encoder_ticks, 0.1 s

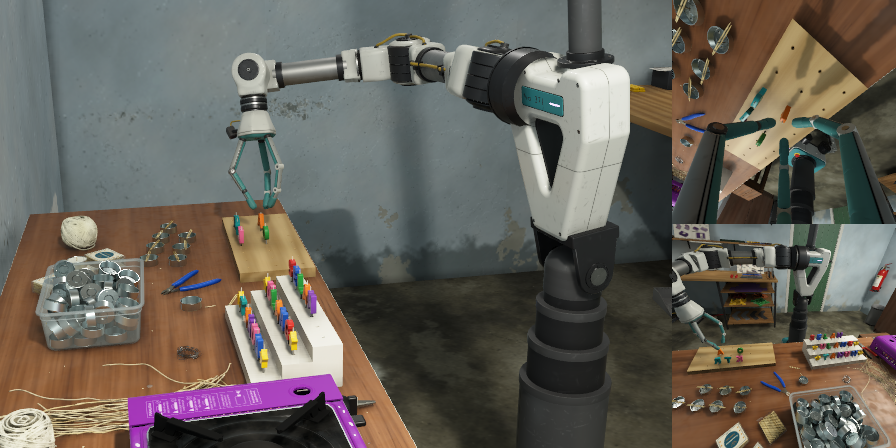R joints 109 96 -109 75 -70 89 -22, 398 -596 82, 3 35 -94, -100 2 -2, 29, tips 0 -21 200, 18 10 199, -18 10 199. Torso joints 259. Base. Camera 894 1190 647, -33 -89 -31, -94 35 0
3292,3144,804,2898,1246,3060,1796,29,0,-21,200,18,10,199,-18,10,199,259,0,0,2048

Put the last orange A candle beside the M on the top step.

3281,3139,790,2893,1254,3043,1777,23,0,-16,200,14,8,199,-14,8,199,259,0,0,2048
